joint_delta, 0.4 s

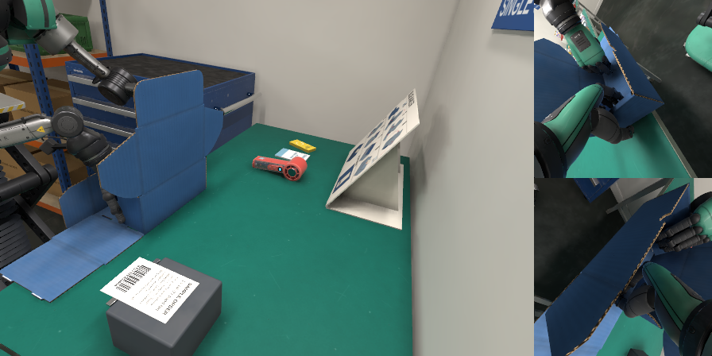R joints 47 15 -55 88 33 -73 -43, 530 3 822, 41 -35 -84, 11 93 -34, 9, tips 17 34 123, 21 48 125, 11 68 126, -12 47 122, -28 49 110. L joints 33 32 -19 89 66 -84 -76, 524 210 842, 23 8 -97, -1 100 8, 55, tips 15 -20 124, 21 -95 127, 4 -86 125, -12 -92 121, -27 -89 109. Torso joints 271. Base. Camera 981 -407 1244, -29 83 -48, 92 37 9

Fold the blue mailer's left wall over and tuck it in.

R501496494482496497498491t503526489i498483492m503514504r500500500l500501500 L460499511524481578462495t500498499i500502499m500504500r500501500l500502500
